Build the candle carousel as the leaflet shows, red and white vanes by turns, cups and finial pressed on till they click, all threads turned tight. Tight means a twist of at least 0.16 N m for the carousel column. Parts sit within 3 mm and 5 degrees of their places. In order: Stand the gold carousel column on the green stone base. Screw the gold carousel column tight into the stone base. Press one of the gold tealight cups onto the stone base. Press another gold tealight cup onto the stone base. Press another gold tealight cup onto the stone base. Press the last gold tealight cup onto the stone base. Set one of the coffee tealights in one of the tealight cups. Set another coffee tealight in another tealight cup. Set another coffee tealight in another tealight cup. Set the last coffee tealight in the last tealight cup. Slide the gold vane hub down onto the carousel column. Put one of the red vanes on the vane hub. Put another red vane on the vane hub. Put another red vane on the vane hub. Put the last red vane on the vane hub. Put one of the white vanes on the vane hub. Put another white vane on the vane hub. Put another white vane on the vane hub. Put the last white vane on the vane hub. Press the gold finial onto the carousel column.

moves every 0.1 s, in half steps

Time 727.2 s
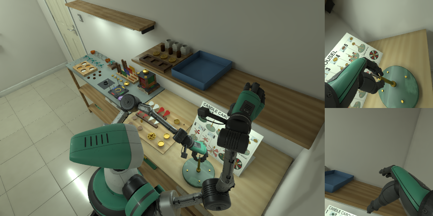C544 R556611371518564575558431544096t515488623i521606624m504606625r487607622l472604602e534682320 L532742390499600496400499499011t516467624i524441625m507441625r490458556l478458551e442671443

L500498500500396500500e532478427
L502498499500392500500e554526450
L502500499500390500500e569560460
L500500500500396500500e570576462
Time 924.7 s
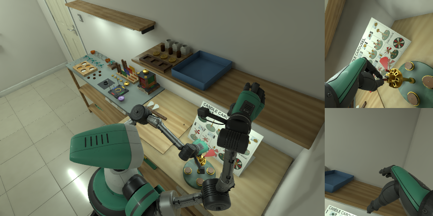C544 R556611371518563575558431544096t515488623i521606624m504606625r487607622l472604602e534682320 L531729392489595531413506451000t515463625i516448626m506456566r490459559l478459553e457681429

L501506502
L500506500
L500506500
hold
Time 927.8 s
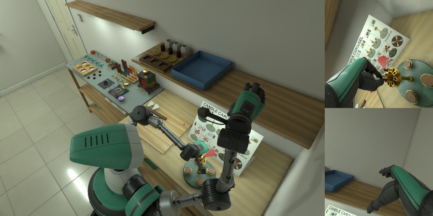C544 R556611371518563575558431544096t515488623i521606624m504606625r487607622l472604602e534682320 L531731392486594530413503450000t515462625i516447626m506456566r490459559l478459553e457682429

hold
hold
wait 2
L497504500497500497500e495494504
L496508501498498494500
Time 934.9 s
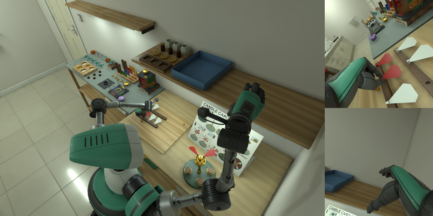C544 R556611371518563575558431544096t515488623i521606624m504606625r487607622l472604602e534682319 L440770511497600504573505432000t515462625i517446626m507456574r490460566l478461560e378704476

Li500504498m500500497r500500497
Lt500493498i500503498m500500497l501500497
Li500502498m500500497r500500497l500500498
L500490500m500500497r500500497l500500498
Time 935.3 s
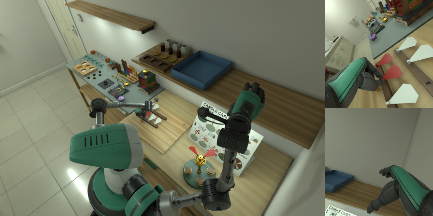C544 R556611371518563575558431544096t515488623i521606624m504606625r487607622l472604602e534682320 L440770511497600504573505432000t515462625i516447626m507456570r490460563l479461557e378704476

L500472500i501504498m500500497l500499498
L505458493500506500500t501495498i501505498m500500497r500499498l501499498e495484494
L515454481500516500500
L535452458502528499500
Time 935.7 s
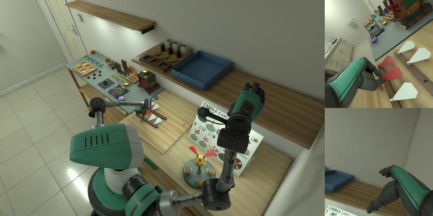C544 R556611371518563575558431544096t515488623i521606624m504606625r487607622l472604602e534682320 L441762509497600504569505428000t515461624i516446626m507456567r490459560l479460554e377702475

L558450430502536499500
L574450411500542500500e533468501
L578452404500544500500e543462500
L577452403500544497500e546462497
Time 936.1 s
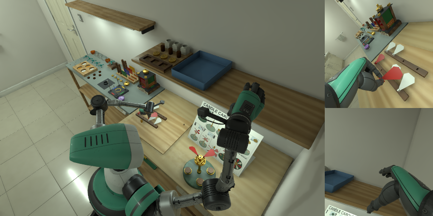C544 R556611371518564575558431544096t515488623i521606624m504606625r487607622l472604602e534682319 L455752492499600505545505411000t515461624i516446625m507456566r490459560l479460554e383696475

L574452400499542498500e551460495
L573452401499544498500e556460491
L573452401499544498500e557464489
L572452400499544498500e561462484
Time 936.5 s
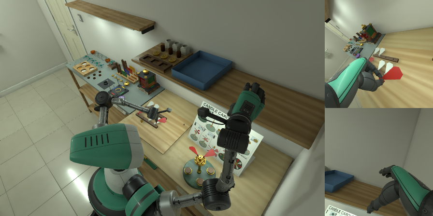C544 R556611371518564575558431544096t515488623i521606624m504606625r487607622l472604602e534682320 L471742471501600506515505401000t515461624i516446625m507456566r490459560l479460554e395687473

L572450397497544497500e559460480
L572450397497544497500e560462477
L570452398497542497500e563468474
L570454398497542497500e563468469
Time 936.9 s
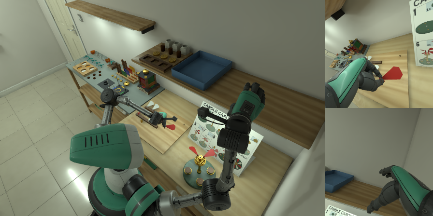C544 R556611371518563575558431544096t515488623i521606624m504606625r487607622l472604602e534682320 L486732449504600504483505402000t515461624i516446625m507456566r490459560l479460554e408679468

L570456398499542498500e565470464
L572456397497540497500e563472460
L573458396497540497500e565478459
L573462396497540497500e567484455
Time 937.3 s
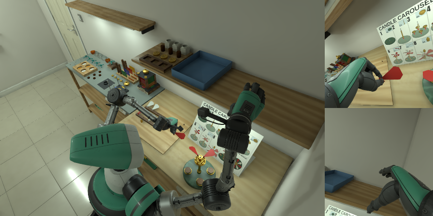C544 R556611371518564575558431544096t515488623i521606624m504606625r487607622l472604602e534682320 L501723427505600502455504411000t515461624i516446625m507456566r490459560l479460554e422673460

L576466396497540497500e566488450
L577474397497538497500e566494447
L580480397499538496500e566498445
L582490396497540497500e566506445
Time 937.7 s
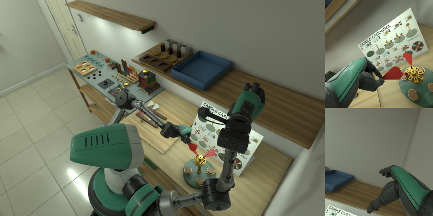C544 R557611371518564575558431544096t515488623i521606624m504606625r487607622l472604602e534682320 L517717404506600499431504427000t515461624i516446625m507456566r490459560l479460554e437671448

L583502398497542497500e565516443
L576522411497538497500e557526453
L564542433497534497500
L542548460497524497500
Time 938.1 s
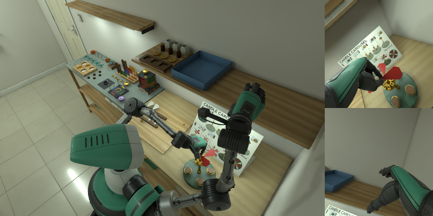C544 R557611371518563575558431544096t515488623i521606624m504606625r487607622l472604602e534682320 L533721385506600496414503449000t515461624i516446625m507456566r490459560l479460554e449676437

L518544484497512497500
L504528499
L500512503t501497499i500504499
Lm500500501
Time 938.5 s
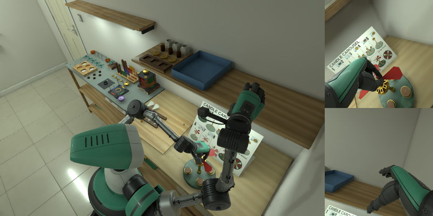C544 R556611371518564575558431544096t515488623i521606624m504606625r487607622l472604602e534682320 L535728383507600495411504454000t515461624i516446625m507456566r490459560l479460554e451679437

hold
hold
hold
L500498500500502500500
hold
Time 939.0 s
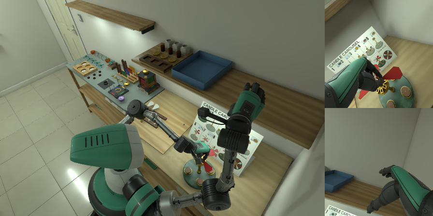C544 R556611371518563575558431544096t515488623i521606624m504606625r487607622l472604602e534682320 L535728383507600495411504455000t515461624i516446626m507456567r490459560l479460554e451679438

L501500502
hold
hold
hold
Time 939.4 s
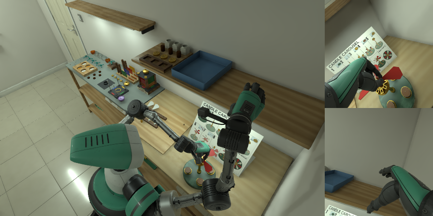C544 R556611371518563575558431544096t515488623i521606624m504606625r487607622l472604602e534682320 L535728383507600495411504455000t515461624i516446626m507456567r490459560l479460554e451680438

hold
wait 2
L494500500501490483500
L490502498503482470500e497502508
L492504499501486477500e501510510
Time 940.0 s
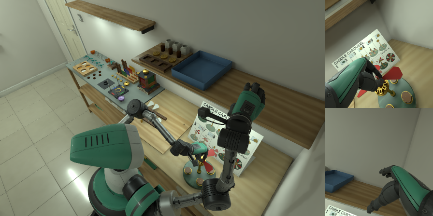C544 R556611371518563575558431544096t515488623i521606624m504606625r487607622l472604602e534682320 L535728383520598497416516448000t515461624i516446626m507456567r490459560l479460554e451679439

L497506500501494492500
L500508500
L500508500
L500506500
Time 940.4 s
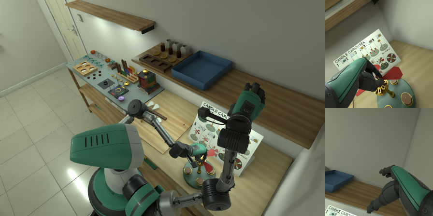C544 R557611371518563575558431544096t515488623i521606624m504606625r487607622l472604602e534682320 L535730383521598497417517447000t515462624i516446626m507456567r490459560l479460554e451680439

L500504500
hold
hold
hold
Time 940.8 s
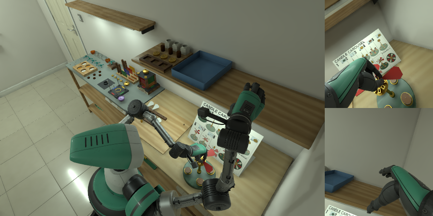C544 R556611371518563575558431544096t515488623i521606624m504606625r487607622l472604602e534682320 L535731383521598497417517447000t515461624i516446626m507456567r490459560l479460554e451681439

hold
hold
hold
hold
hold
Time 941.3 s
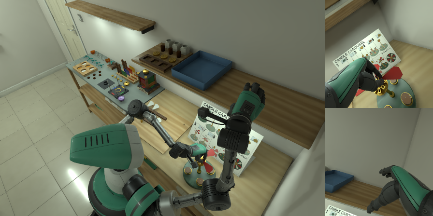C544 R556611371518563575558431544096t515488623i521606624m504606625r487607622l472604602e534682320 L535731383521598497417517447000t515462624i516446626m507456567r490459560l479460554e451681439

L500504500503498503500
L502510499502498506500
L502508496504500505500
L500506497504500505500
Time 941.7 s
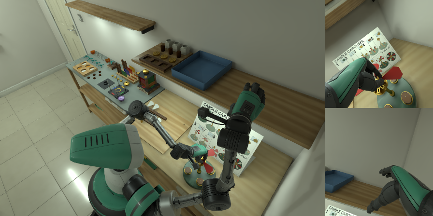C544 R556611371518563575558431544096t515488623i521606624m504606625r487607622l472604602e534682320 L535732383519598499417516447000t515462624i516446626m507456567r490459560l479460554e452681438

hold
hold
hold
hold
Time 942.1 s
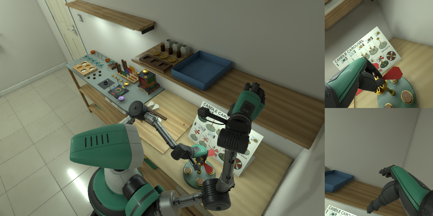C544 R556611371518563575558431544096t515488623i521606624m504606625r487607622l472604602e534682320 L535732383517598500417515447000t515461624i516446626m507456567r490459560l479460554e453681437

hold
hold
L500498500500500503500t500498499i500502499
L503498500498500504500t501500500i500501500
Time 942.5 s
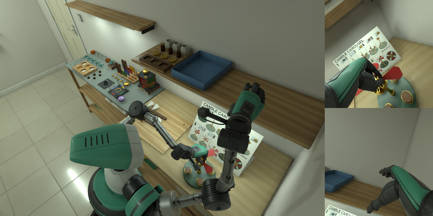C544 R556611371518563575558431544096t515488623i521606624m504606625r487607622l472604602e534682320 L535732383517599500417514447000t515462624i516446626m507456567r490459560l479460554e453681437

Lt500501500i500499500
L502500499498500501500t500502500i500498500
L500498497t500502500i500497500
L502496496t500503500
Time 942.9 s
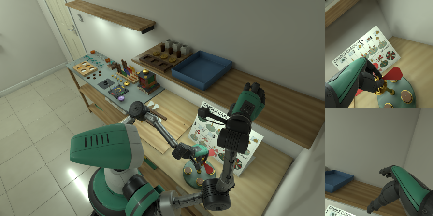C544 R556611371518563575558431544096t515488623i521606624m504606625r487607622l472604602e534682320 L535732382515599499416513447000t515464624i516444626m507456567r490459560l479460554e453682437

L502492496t500502500i499497500m500500502r500500502l500500502
L500488497l500501503
L497478500500496500500m500500502l500501504
L491470511501494502500i500499500m500500502r500500502l500501503
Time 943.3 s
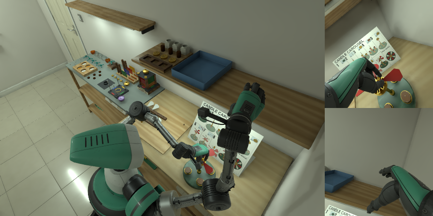C544 R557611371518563575558431544096t515488623i521606624m504606625r487607622l472604602e534682320 L536730382515599499417512446002t515465624i516441626m507456569r490459562l479460557e453681436

L472470538501486502500m500500502r500500502
L453478565503480503500m500500502r500500502l500500501e462476536
L436488588503474503500m499500502r500500502
L427498599504472505500m499500502r500500502
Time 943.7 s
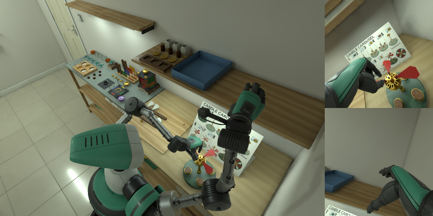C544 R557611371518563575558431544096t515488623i521606624m504606625r487607622l472604602e534682320 L527725394514599503425512435002t515465624i516441626m506456572r490459564l478461559e446677443

L425510603502472506500m500500502l501500501e441496563
L425516603502472506500e437498558
L425520603504472507500e435504557
L424526601504472507500e436512554
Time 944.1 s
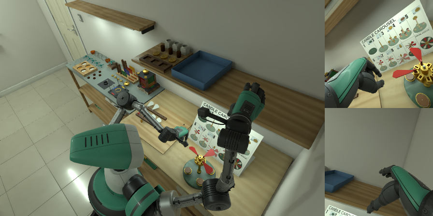C544 R557611371518563575558431544096t515488623i521606624m504606625r487607622l472604602e534682320 L511728416509599507439511422002t515465624i516441626m506456574r490459566l479461560e433677456

L426530600502472506500e433516551
L426532600501470507500e431516545
L426532600502470509500e429518541
L424534599502468509500e428520537
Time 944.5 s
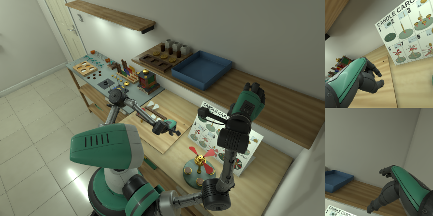C544 R556611371518563575558431544096t515488623i521606624m504606625r487607622l472604602e534682320 L495734438504599509456510411002t515465624i516441626m507456574r490459566l479461560e418680466

L424536599501466507500
L426536597501466507500
L426538597501464507500
L426536597501462507500e434530518
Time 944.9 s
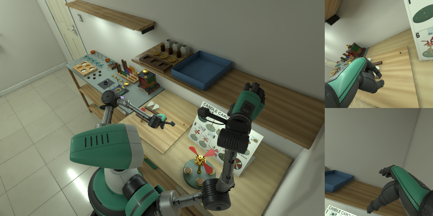C544 R556611371518563575558431544096t515488623i521606624m504606625r487607622l472604602e534682320 L479742458497599510480509402002t515465624i516441626m507456574r490459566l479461560e402687473

L424534599501460507500e434528513
L423534597499458508500e437530510
L423534597498456507500e442530506
L424530599498454507500
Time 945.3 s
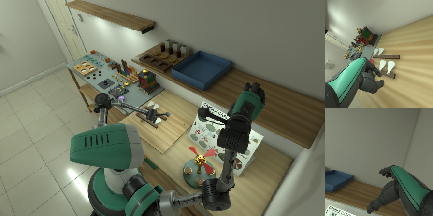C544 R556611371518563575558431544096t515488623i521606624m504606625r487607622l472604602e534682320 L463749479489599506509507401002t515465624i516441626m507456574r490459566l479461560e389694475

L423528600498454507500
L421528598498454507500
L421526598497456505500
L421524598497456505500e472514495
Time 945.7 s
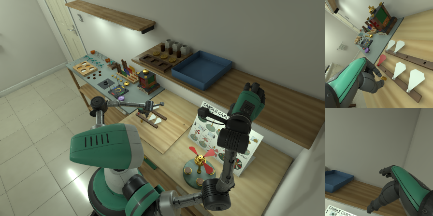C544 R556611371518563575558431544096t515488623i521606624m504606625r487607622l472604602e534682320 L446755500484599499541506409002t515465624i516441626m507456574r490459566l479461560e379701475

L423520597497456505500
L428518590498458504500
L442520573498464504500
L460520551497472503500
